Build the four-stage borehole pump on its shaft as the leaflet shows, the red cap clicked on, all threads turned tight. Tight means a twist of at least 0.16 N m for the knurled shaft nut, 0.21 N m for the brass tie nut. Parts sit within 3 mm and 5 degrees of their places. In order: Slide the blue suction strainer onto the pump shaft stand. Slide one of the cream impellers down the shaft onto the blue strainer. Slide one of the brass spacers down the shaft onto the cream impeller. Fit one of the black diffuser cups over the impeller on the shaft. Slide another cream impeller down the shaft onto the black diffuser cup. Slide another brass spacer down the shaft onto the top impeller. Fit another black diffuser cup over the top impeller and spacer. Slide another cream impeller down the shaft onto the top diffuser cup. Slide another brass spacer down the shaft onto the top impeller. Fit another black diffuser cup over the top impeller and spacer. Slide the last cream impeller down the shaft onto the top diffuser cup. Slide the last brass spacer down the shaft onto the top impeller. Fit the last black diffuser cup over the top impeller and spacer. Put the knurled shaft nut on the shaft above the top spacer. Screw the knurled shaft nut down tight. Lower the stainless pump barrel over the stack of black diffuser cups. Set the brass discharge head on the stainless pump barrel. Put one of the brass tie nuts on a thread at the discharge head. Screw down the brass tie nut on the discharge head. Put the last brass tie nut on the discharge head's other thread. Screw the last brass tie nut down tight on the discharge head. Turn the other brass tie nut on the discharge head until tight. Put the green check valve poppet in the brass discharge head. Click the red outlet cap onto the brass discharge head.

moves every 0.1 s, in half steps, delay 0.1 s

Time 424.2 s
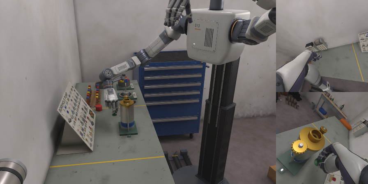C522 R464656566500600500538500407004t515536624i524555625m506556625r490541561l479540555e509598643 L539521466500600500579500561096t515512623i521394624m504394625r487393622l472396602e626511450

R513388501500478500500i499497499
R527398502501478498500
R542414504501478498500
R560440505499478497500
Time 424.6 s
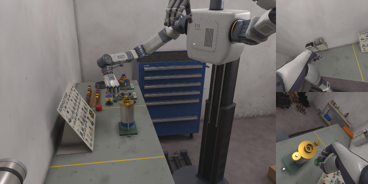C522 R469635566499600500552500414004t515536624i524555625m506556625r490542560l478540554e505592647 L539521466500600500579500561096t515512623i521394624m504394625r487393622l472396602e626511450

R578468506499480497500
R573496506501486498500
R553512502500492500500
R530516501500496500500
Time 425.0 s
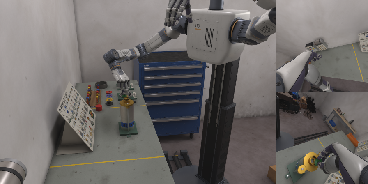C522 R482632567500600500561500420004t515536624i524555625m506556625r490542560l478540554e507592653 L539521466500600500579500561096t515512623i521394624m504394625r487393622l472396602e626511450

hold
hold
hold
R500500500
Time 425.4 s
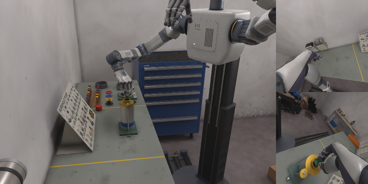C522 R484633567500600500561500421004t515536624i524555625m506556625r490542560l478540554e508592653 L539521466500600500579500561096t515512623i521394624m504394625r487393622l472396602e626511450

hold
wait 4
R498508499501500498500
R497518497502498496500
R497524497
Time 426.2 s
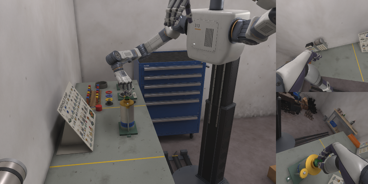C522 R484635567501600500561499421004t515536624i524555625m506556625r490542560l478540554e508593652 L539521466500600500579500561096t515512623i521394624m504394625r487393622l472396602e626511450

R499524497501500498500
R500524500
R502522501t500503500i499498500m500498500
R502514501t500501500i500499500m500499500
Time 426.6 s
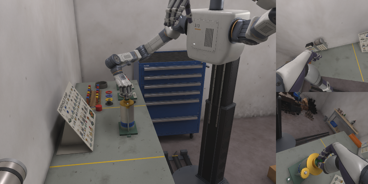C522 R483640567502600500561499421004t515536624i524555625m506556625r490542560l478540554e509595651 L539521466500600500579500561096t515512623i521394624m504394625r487393622l472396602e626511450

R500506500t500499500i500501500m500501500
Rt500497500i500504500m500504500
Rt500495500i500506500m500506500
Rt500492500i500510500m500509500r500500502l500500502
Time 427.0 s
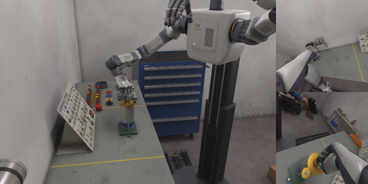C522 R483640567502600500561499421007t515535624i523557625m506558625r490542560l478540554e509595651 L539521466500600500579500561096t515512623i521394624m504394625r487393622l472396602e626511450

Rt500491500i500510500m500509500r500498503l500500503
Rt501490501i500510501m501508501r500499505
Rt501491501i500506500m501505500r500499503
Rt500499501i500499500m501503501r500500502l500500502
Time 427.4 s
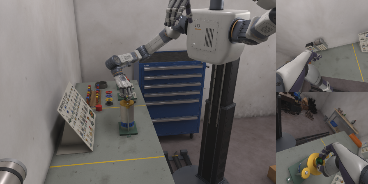C522 R483640567502600500561499421027t515525624i523568625m506566624r490540565l478540557e509595651 L539521466500600500579500561096t515512623i521394624m504394625r487393622l472396602e626511450

Rt500504500i500497500r500500501
Ri500496500r500500501
Rm500501501l501499501
Rt500503499
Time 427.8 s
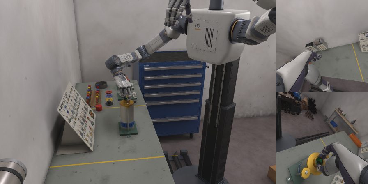C522 R483640567502600500561499421022t515529624i524565625m507566625r490540566l478539559e509595651 L539521466500600500579500561096t515512623i521394624m504394625r487393622l472396602e626511450

R498492504500502500500t500505499m500499500r500501498l501500498
R495474507500506500500t500504499r500500497
R481466520500516500500i500499500r500500497l501500497
R464474539502532501500t500502500i500498500m500499500r500500497l500500498
R450492559502548501500t500499500i500501500m500501500
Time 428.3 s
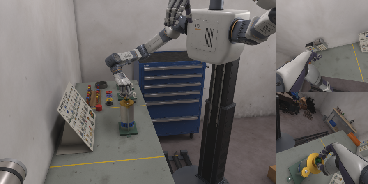C522 R481636570502600500555499416017t516533623i524564625m507566625r490540563l479539557e509592656 L539521466500600500579500561096t515512623i521394624m504394625r487393622l472396602e626511450

R443510572500558500500t500489502i500509501m500508501r500500501l500500501
R438520576500564500500t499479501i500518500m500516500r500501503
R437524576500564500500t500478501i500519500m500517500r500501503l500500502
R435524575500564500500r500500502l500500502
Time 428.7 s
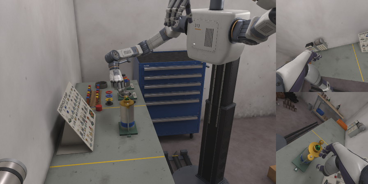C522 R469638584502600500517500401042t515519625i524576626m507577625r490541564l479540557e515587669 L539521466500600500579500561096t515512623i521394624m504394625r487393622l472396602e626511450

R435526575501564503500r500500502
R436524577501564503500r500499501
R436526577502564501500l501500501
R437526576502564501500
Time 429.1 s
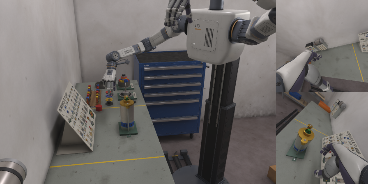C522 R456643599502600499473500404061t515509625i524585625m507585625r490540566l478539559e521583677 L539521466500600500579500561096t515512623i521394624m504394625r487393622l472396602e626511450

R440530573502564501500
R444532568501564503500
R446536564502564501500
R447538560502564501500
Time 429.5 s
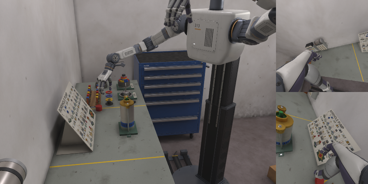C522 R444649614501600499433500426061t515509625i524585625m507585625r490540566l479539559e524584679 L539521466500600500579500561096t515512623i521394624m504394625r487393622l472396602e626511450

R450544557502564501500
R455550553501564503500
R459554548502566501500
R464558541502564501500
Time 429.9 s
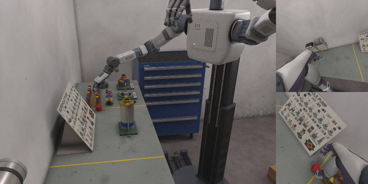C522 R434658625501600499407500462061t515509625i524585625m507585625r490540566l479539559e527593673 L539521466500600500579500561096t515512623i521394624m504394625r487393622l472396602e626511450

R469566533502564501500
R477574525502564501500
R482576517502560501500
R491570507502550501500
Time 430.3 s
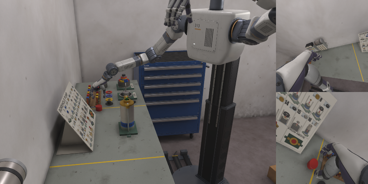C522 R428671633500600499400501506061t515509625i524585625m507585625r490540566l479539559e528605659 L539521466500600500579500561096t515512623i521394624m504394625r487393622l472396602e626511450

R498556499502538501500
R502536496502524501500
R502516496
hold
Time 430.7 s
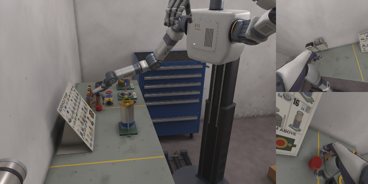C522 R428681633500600499404500529061t515509625i524585625m507585625r490540566l479539559e528610651 L539521466500600500579500561096t515512623i521394624m504394625r487393622l472396602e626511450

hold
hold
hold
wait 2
R498512499
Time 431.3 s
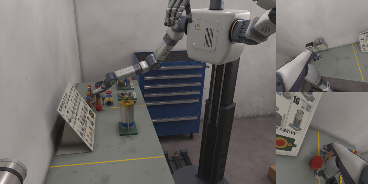C522 R428681633500600499404500529061t515509625i524585625m507585625r490540566l479539559e528610651 L539521466500600500579500561096t515512623i521394624m504394625r487393622l472396602e626511450

R498526499t500504500i500495500m500495500
R499534497
R500530496
R499518497
